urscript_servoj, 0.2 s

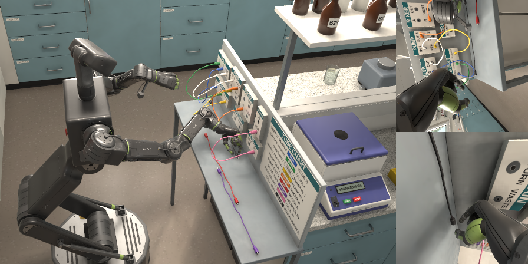R joints 62 -9 -60 46 -19 -91 28, 653 -91 33, 8 -80 -59, 99 1 12, 8, tips 15 30 124, 16 64 126, 6 44 75, -10 40 66, -21 39 60. L joints 23 45 -12 142 18 -96 -21, 447 315 148, 48 64 -60, -80 60 0, 12, tips 15 -28 124, 15 -66 126, 7 -43 74, -10 -40 66, -22 -39 60. Torso joints 369. Base. Camera 9 -1384 1373, 25 71 -66, 96 -27 7
servoj([1.0870, -0.1653, -1.0543, 0.7943, -0.3384, -1.5920, 0.4877]) # right
rq_move(233) # right
set_thumb([0.015, 0.030, 0.124]) # right
set_index([0.016, 0.064, 0.126]) # right
set_middle([0.006, 0.044, 0.075]) # right
set_ring([-0.010, 0.040, 0.066]) # right
set_little([-0.021, 0.039, 0.060]) # right
servoj([0.4080, 0.7913, -0.2064, 2.4796, 0.3224, -1.6709, -0.3624]) # left
rq_move(223) # left
set_thumb([0.015, -0.028, 0.124]) # left
set_index([0.015, -0.066, 0.126]) # left
set_middle([0.007, -0.043, 0.074]) # left
set_ring([-0.010, -0.040, 0.066]) # left
set_little([-0.022, -0.039, 0.060]) # left
set_torso([0.369])
set_base([0.000, 0.000, 0.0000])

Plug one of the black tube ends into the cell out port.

servoj([1.1125, -0.1766, -1.1236, 0.7207, -0.2672, -1.5477, 0.5372]) # right
rq_move(232) # right
set_index([0.015, 0.063, 0.126]) # right
servoj([0.4053, 0.7915, -0.2067, 2.4797, 0.3201, -1.6690, -0.3619]) # left
rq_move(224) # left
set_thumb([0.015, -0.027, 0.125]) # left
set_index([0.015, -0.066, 0.125]) # left
set_middle([0.006, -0.044, 0.074]) # left
set_little([-0.021, -0.039, 0.060]) # left
set_base([0.000, 0.000, 0.0001])
